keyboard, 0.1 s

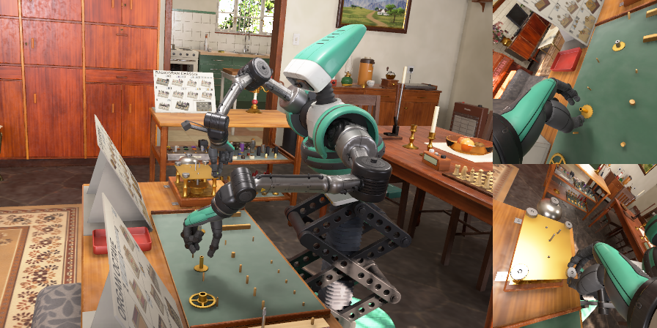R -68 480 1556, 0 100 0, 16 0 99, 16, tips 13 30 124, 25 61 126, 6 60 125, -10 43 56, -22 42 51. L -67 532 1074, 0 100 0, 88 0 -47, 30, tips 15 -24 124, 24 -69 125, 6 -69 125, -10 -40 66, -22 -39 60. Base. Camera 595, 2 27 96, 100 -8 0

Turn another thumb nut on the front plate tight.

R> x15
